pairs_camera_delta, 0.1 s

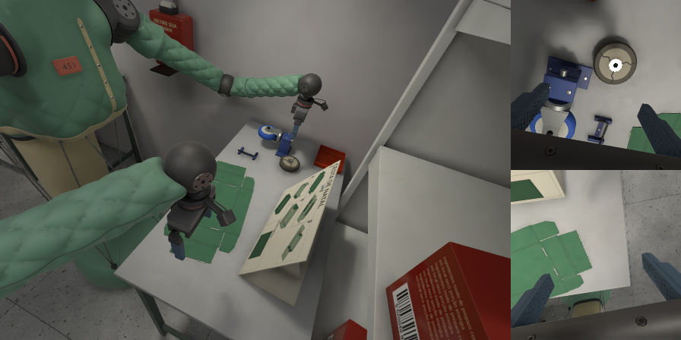R -140 144 553, -14 72 68, -34 61 -71, 110. L 185 -184 1081, -14 71 69, -34 61 -71, 110. Base. Camera 774, 14 -71 -69

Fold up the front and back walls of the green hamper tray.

R: position x=-1 y=+1 z=-1 rotation rx=+0.1 ry=+0.0 rz=+0.0 | L: position x=-1 y=+0 z=-2 | base forward=-7 left=-28 turn_left=+1.0
